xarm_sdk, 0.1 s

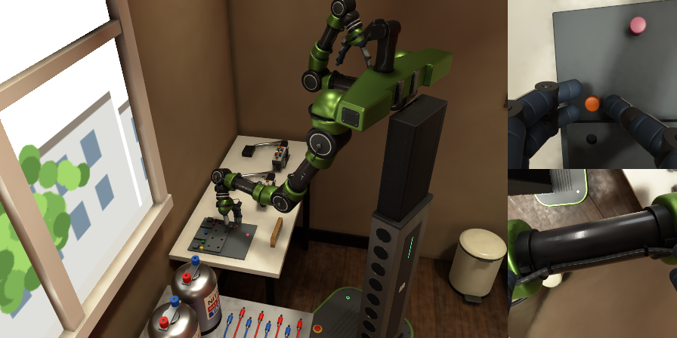R 275 -196 1551, 0 0 -100, 100 0 0, 126, tips 0 -75 146, 12 74 147, -12 74 147. L 515 307 893, -23 -25 -94, -36 92 -15, 18, tips 0 18 145, 12 -17 146, -12 -17 147. Base. Camera -663 1274 2261, 60 -56 -58, -71 -70 -5
right.set_servo_cartesian([275.4, -196.4, 1551.2, -179.8, 0.0, 90.0])
right.set_gripper_position(850)
right.move_thumb(0.0, -74.8, 145.6)
right.move_index(11.5, 73.6, 146.7)
right.move_middle(-11.5, 73.6, 146.7)
left.set_servo_cartesian([515.2, 307.4, 892.9, -170.8, -17.5, -161.5])
left.set_gripper_position(119)
left.move_thumb(0.0, 17.9, 145.4)
left.move_index(11.5, -16.7, 146.4)
left.move_middle(-11.5, -17.0, 146.7)
base.move(0.0, 0.0, 0.0)

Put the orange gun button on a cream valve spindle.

left.set_servo_cartesian([514.6, 306.8, 886.9, -170.9, -17.6, -161.6])
left.set_gripper_position(117)
left.move_thumb(0.0, 17.8, 145.6)
left.move_index(11.5, -16.2, 146.8)
left.move_middle(-11.5, -17.1, 146.6)
base.move(-0.2, 0.0, 0.0)
